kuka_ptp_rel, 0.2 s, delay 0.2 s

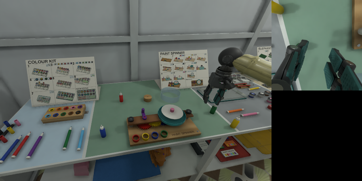R joints 149 85 47 115 -78 -102 57, 554 -535 915, 0 2 -100, 45 89 2, 43. Torso joints 436. Base. Camera 137 -20 1305, 82 -18 -54, -21 -98 0

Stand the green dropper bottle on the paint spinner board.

PTP_REL {A1 0.05, A2 0.39, A3 -0.15, A4 -1.05, A5 -0.83, A6 -0.53, A7 0.14}
